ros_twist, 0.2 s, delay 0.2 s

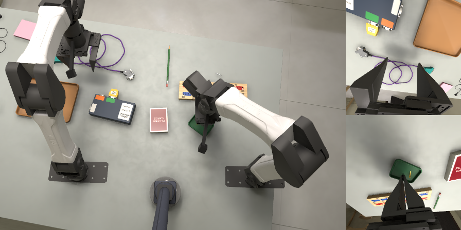R 229 -123 42, 14 2 -99, -2 100 2, 4. L 400 298 107, -7 5 -100, 6 100 5, 75. Camera -12 -29 948, 29 1 -96, 3 -100 0

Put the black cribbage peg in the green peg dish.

right_twist: {linear: {x: -0.002, y: -0.001, z: -0.013}, angular: {x: 0.01, y: -0.01, z: 0.00}}
right_gripper: {position: 0.000}
left_twist: {linear: {x: 0.000, y: 0.000, z: 0.000}, angular: {x: 0.00, y: 0.00, z: 0.00}}
left_gripper: {position: 0.075}
